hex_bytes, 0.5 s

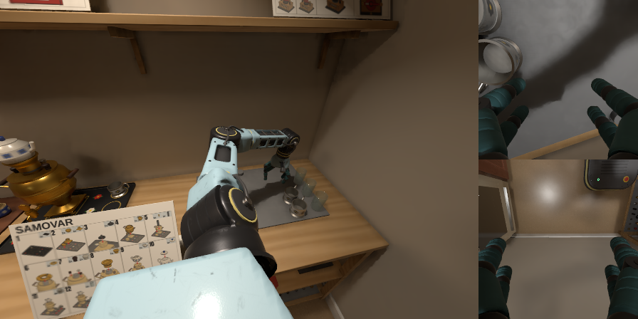R 372 250 -498, 0 100 0, -21 0 98, 112, tips 19 -66 131, 19 66 131, -19 66 131, -19 -66 131. L 174 533 588, -13 99 2, -98 -14 12, 72, tips 19 44 131, 19 -44 131, -19 -44 131, -19 44 131. Base. Head 78 36. Camera 1458, 0 59 81, 100 0 0

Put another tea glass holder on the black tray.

7FB7FC80280080080000080080080080080080080080080080080080093B41587C81783C69F5B5800800800800800800800800800800800800800800800800800
